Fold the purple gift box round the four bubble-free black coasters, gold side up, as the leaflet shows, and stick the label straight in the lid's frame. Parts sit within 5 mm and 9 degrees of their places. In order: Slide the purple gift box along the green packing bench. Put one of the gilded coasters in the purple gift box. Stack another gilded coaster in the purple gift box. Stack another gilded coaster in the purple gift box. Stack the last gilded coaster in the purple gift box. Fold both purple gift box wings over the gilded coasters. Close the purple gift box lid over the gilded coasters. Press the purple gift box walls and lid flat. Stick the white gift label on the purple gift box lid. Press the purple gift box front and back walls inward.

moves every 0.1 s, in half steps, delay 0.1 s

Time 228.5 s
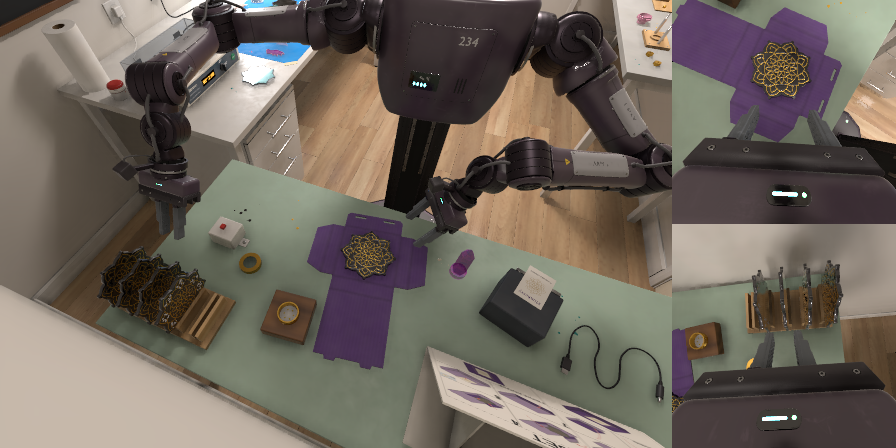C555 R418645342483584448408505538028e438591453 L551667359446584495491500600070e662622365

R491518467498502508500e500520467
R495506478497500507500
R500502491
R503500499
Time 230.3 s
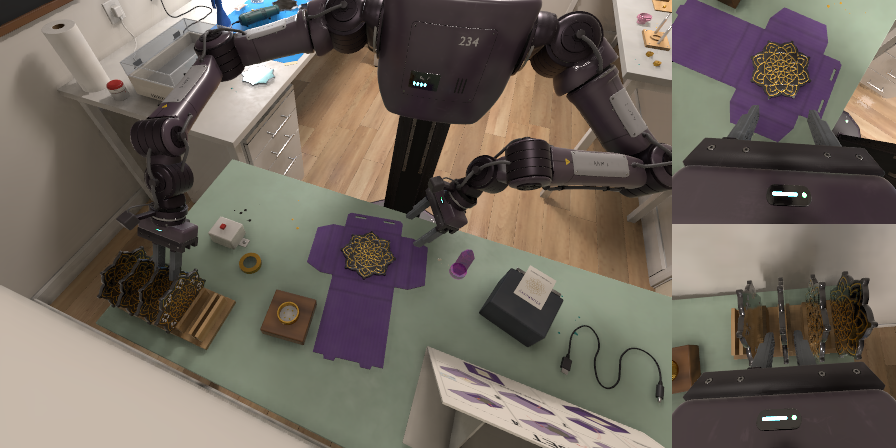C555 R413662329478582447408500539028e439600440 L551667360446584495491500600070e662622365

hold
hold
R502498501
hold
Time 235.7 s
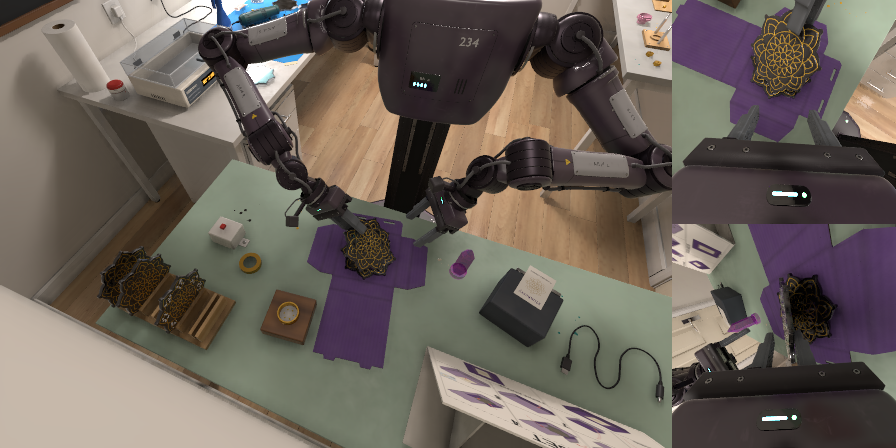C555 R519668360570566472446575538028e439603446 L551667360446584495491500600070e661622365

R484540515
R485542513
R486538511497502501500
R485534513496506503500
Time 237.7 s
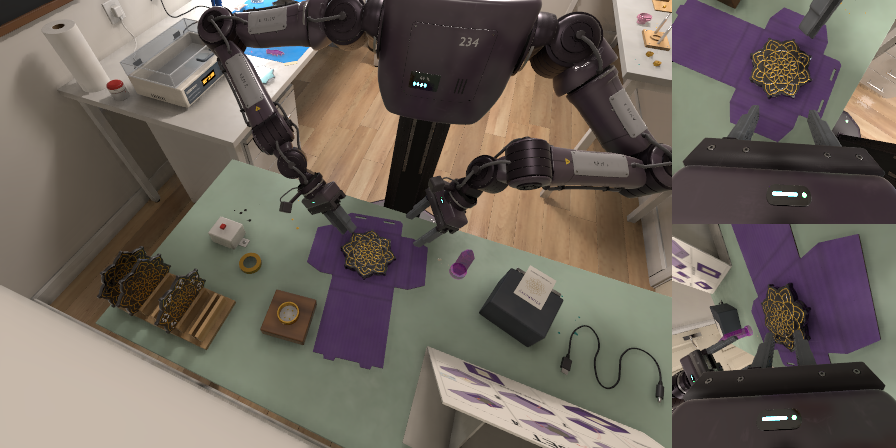C555 R513672364561566456446575538028e439596456 L551667360446584495491500600070e661622365

R501488503
hold
hold
hold
R479488497502498505500
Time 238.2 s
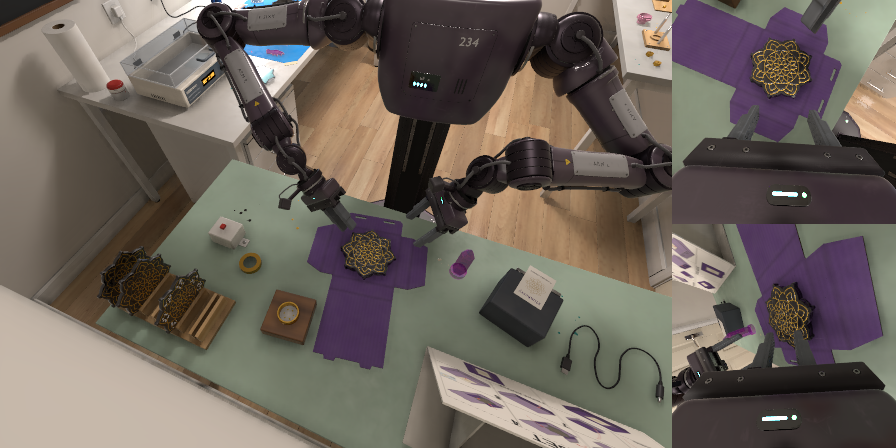C555 R513670364561566456446575538028e439595457 L551667360446584495491500600070e661622365

R452474493502496510500
R432464489503494512500
R417458489504494515500
R409454487503494517500
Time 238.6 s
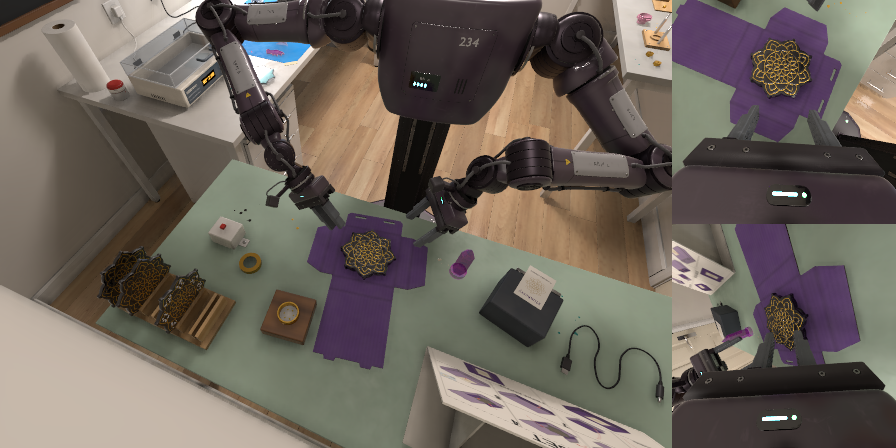C555 R503666362558571459440571538028e439591458 L551667360446584495491500600070e661622365

R406454488505494518500
R405456490503494521500
R402460491499498524500
R400464492495500529500
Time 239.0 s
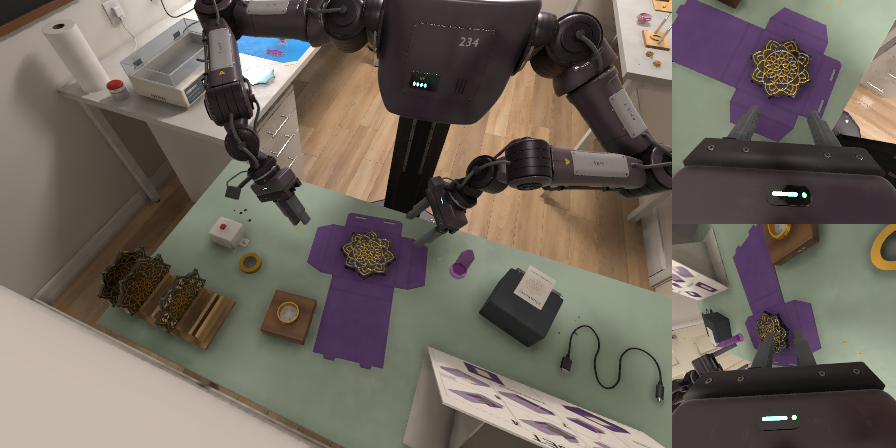C555 R482656359549579463430561537028e439588459 L551667360446584495491500600070e661622365

R397466493492502534500
R395466496492504536500
R395466496492506536500
R393466495492504536500
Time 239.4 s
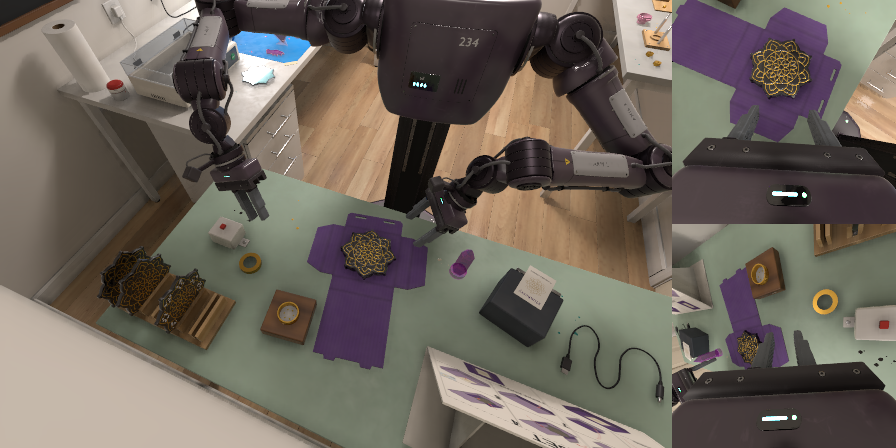C555 R459648357528586458418544535028e439586461 L551667360446584495491500600070e661622365

R393468495492504536500
R395474492492506536500
R400480487492506534500
R407492477494504531500
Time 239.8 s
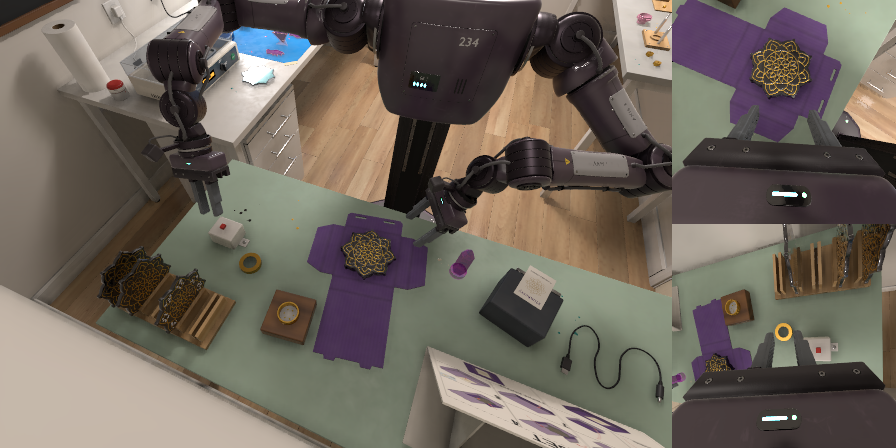C555 R435642355503587452410523536028e439584463 L551667360446584495491500600070e661622365

R412506466495502524500
R423520456495502520500
R435526455497502516500e492528456
R450526460496502513500
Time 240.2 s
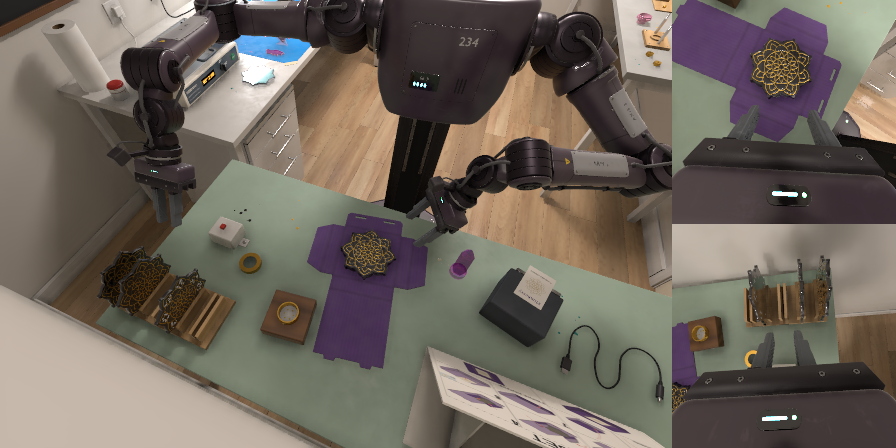C555 R415643348486584448407507537028e438589457 L551667360446584495491500600070e661622365

R461518466495502511500
R475516479498502508500
R485508486499502506500
R495502493
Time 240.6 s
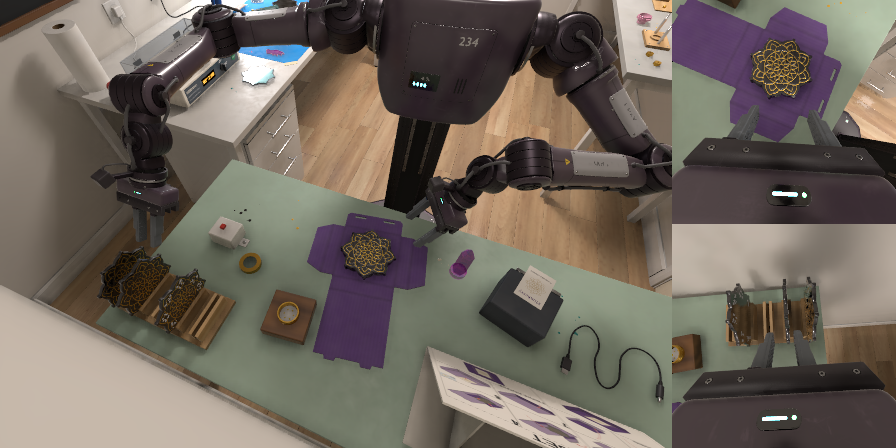C555 R405648341479582447408501538028e438593450 L551667360446584495491500600070e662622365

R500498500
hold
hold
hold
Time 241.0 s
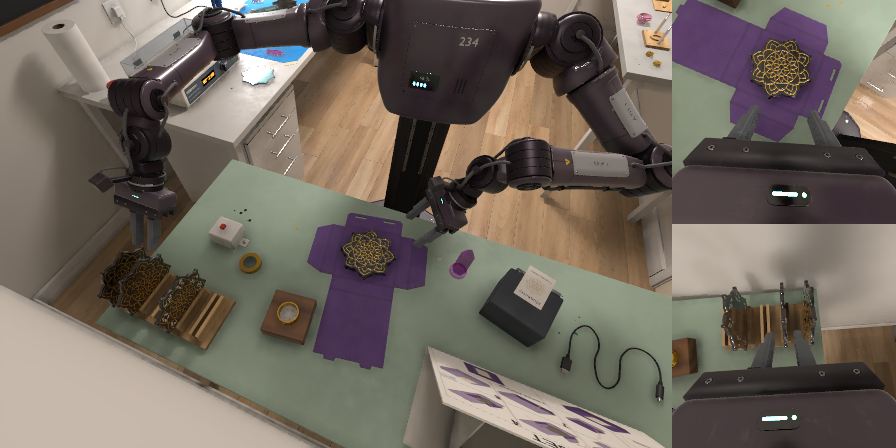C555 R404649340477581447408500538028e438593449 L551667360446584495491500600070e662622365

R497518492
R493538481498500499500
R493546479
R493542481
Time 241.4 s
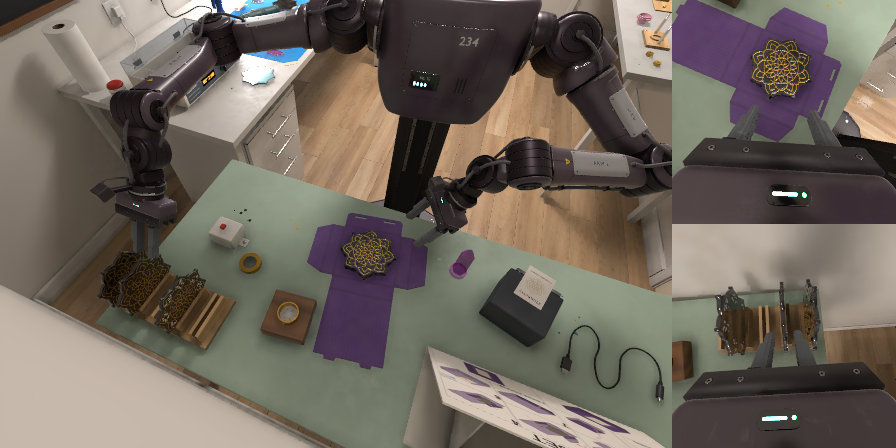C555 R402655337478581446408500538028e438595447 L551667360446584495491500600070e662622365

R495530487
R497518492
R501508498
hold
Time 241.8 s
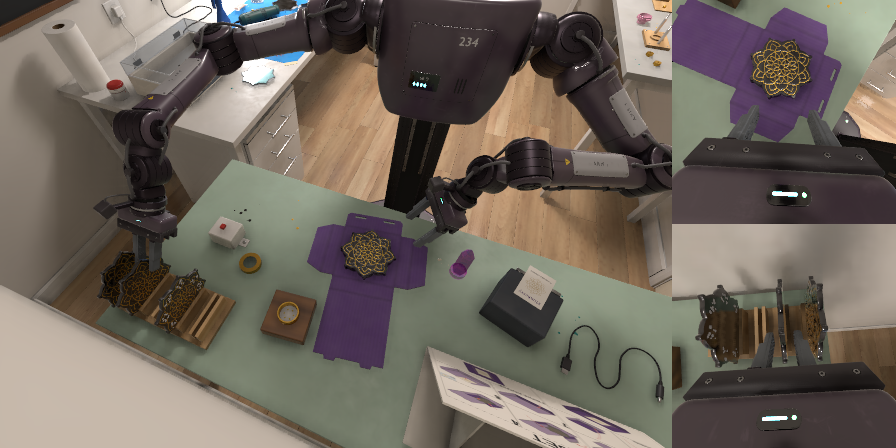C555 R401661334478581446408500539028e438598443 L551667360446584495491500600070e662622365

hold
R502498501500500500472
hold
hold
hold
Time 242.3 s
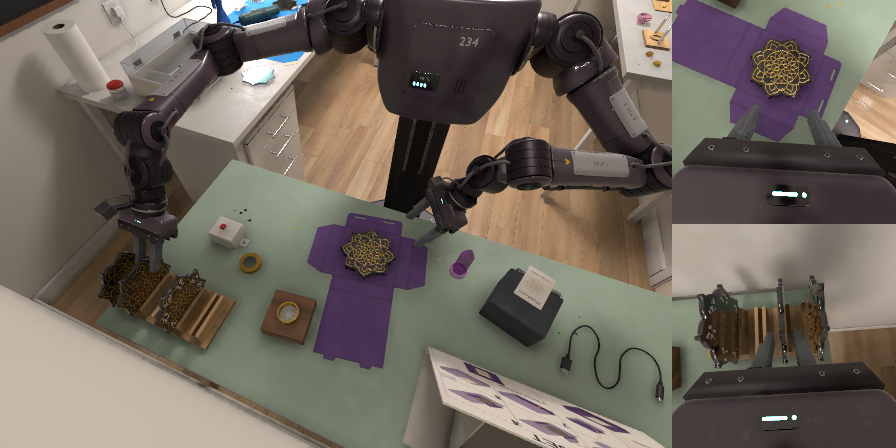C555 R401661333478581446408500538028e439599443 L551667360446584495491500600070e662622365

hold
hold
hold
hold
R501470503
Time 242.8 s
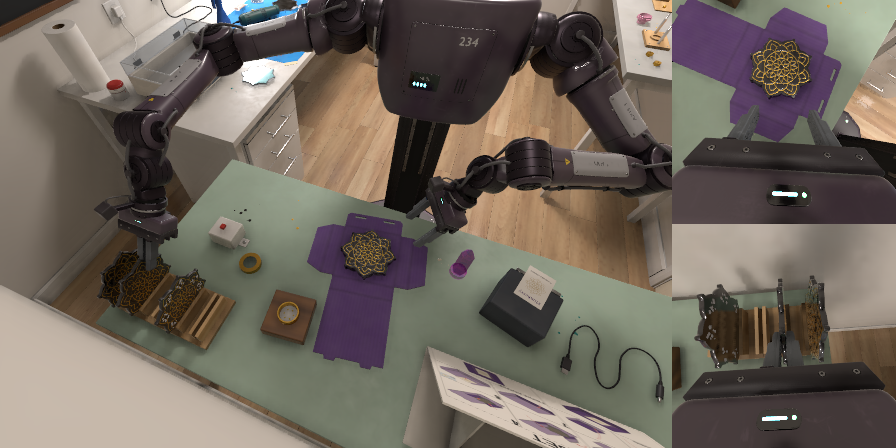C555 R401661333478581446408501538007e439599443 L551667360446584495491500600070e662622365

R503442504499500502500
R504420502
R506416505
R524430523502500496500
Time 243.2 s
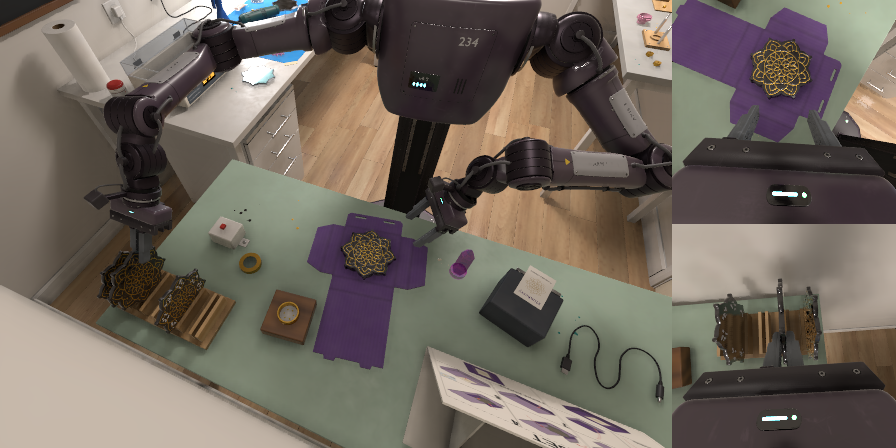C555 R401651334477581446408500538007e438596443 L551667360446584495491500600070e662622365

R545452544502498492500
R565470563502498487500
R581482572503498484500
R590494568504498482500
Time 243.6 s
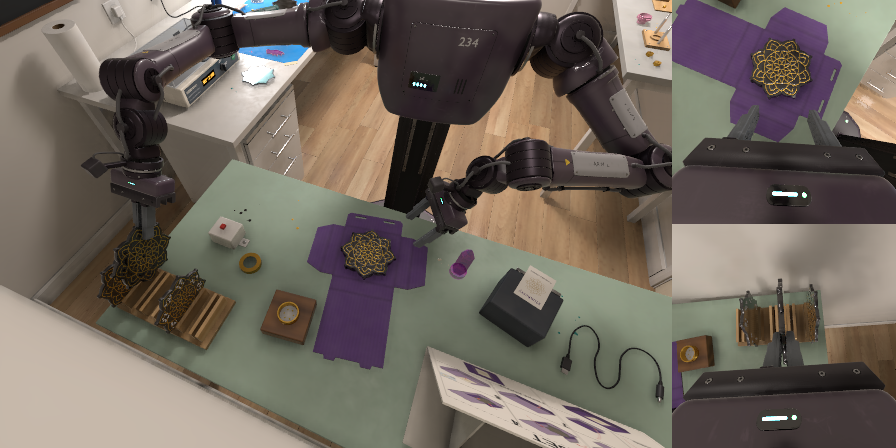C555 R409640342482583447408505538007e438591451 L551667360446584495491500600070e662622365

R593502556504498482500
R600512541508496475500
R606520529509494467500
R611528518508494464500
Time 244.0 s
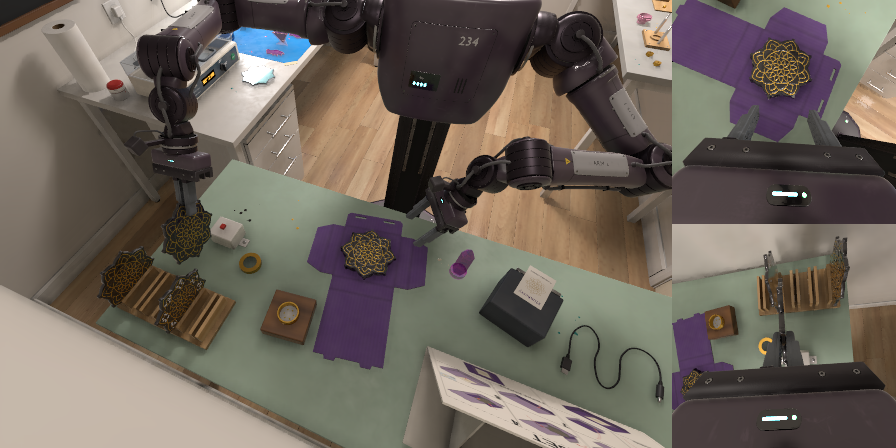C555 R429640355496587450409517537007e439584463 L551667360446584495491500600070e662622365

R615532511507496463500
R616532507507496461500
R617530505509494462500
R617530505508494464500
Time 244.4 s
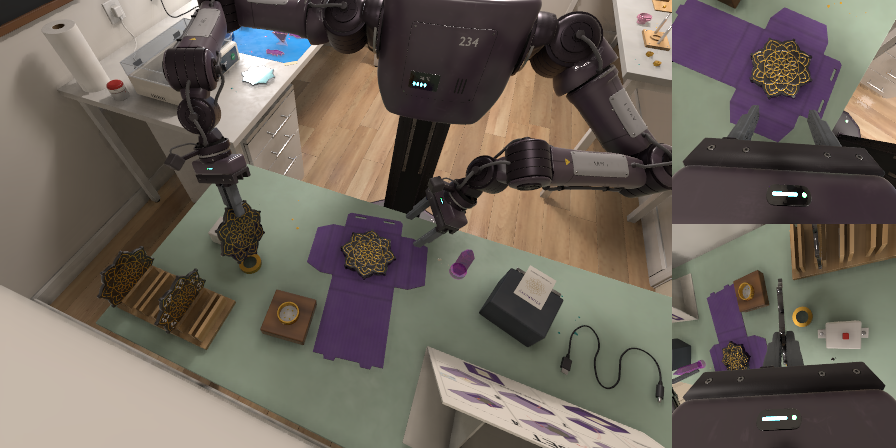C555 R453647357522587456415539536007e439584463 L551667360446584495491500600070e662622365

R615528505508496464500
R613524505508496466500
R615522506506496469500
R615520505506496474500
